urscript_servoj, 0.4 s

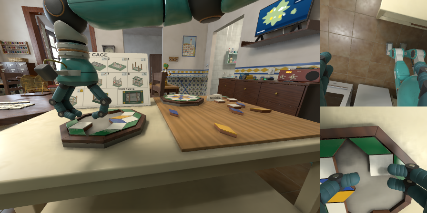R joints 121 28 -83 79 96 -83 7, 514 67 41, 0 1 -100, 37 93 1, 38, tips 0 -28 130, 12 27 131, -12 27 131. L joints 147 119 -78 131 -53 113 -40, 289 357 268, 0 -1 -100, 0 -100 1, 126, tips 0 75 145, 12 -74 147, -12 -74 147. Torso joints 366. Base. Head -19 16. Camera 181 -29 155, 91 -31 -27, -32 -95 0
servoj([2.1087, 0.4913, -1.4573, 1.3705, 1.6780, -1.4418, 0.1288]) # right
rq_move(177) # right
set_thumb([0.000, -0.028, 0.130]) # right
set_index([0.012, 0.027, 0.131]) # right
set_middle([-0.012, 0.027, 0.131]) # right
servoj([2.5634, 2.0702, -1.3645, 2.2783, -0.9213, 1.9695, -0.6959]) # left
rq_move(0) # left
set_thumb([0.000, 0.075, 0.145]) # left
set_index([0.012, -0.074, 0.147]) # left
set_middle([-0.012, -0.074, 0.147]) # left
set_torso([0.366])
set_base([0.000, 0.000, 0.0000])
set_head([-0.3254, 0.2775])

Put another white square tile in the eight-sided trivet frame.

servoj([2.0633, 0.7446, -1.4621, 1.5881, 1.6717, -1.4257, 0.0574]) # right
set_middle([-0.012, 0.028, 0.131]) # right
servoj([2.5610, 2.0704, -1.3673, 2.2801, -0.9236, 1.9664, -0.6967]) # left
set_torso([0.367])
set_base([0.000, 0.000, 0.0003])
set_head([-0.3227, 0.2775])
